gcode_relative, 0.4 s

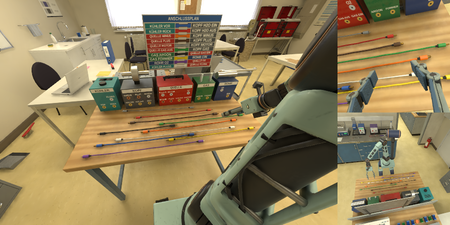R 399 -283 144, 58 5 -82, 10 -99 1, 82. Base. Head -9 41. Camera 3 122 546, 74 -11 -66, -15 -99 0

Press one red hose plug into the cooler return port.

G91 G1 X32.3 Y86.0 Z-5.5 A-0.3 B0.5 C14.3 S25.0
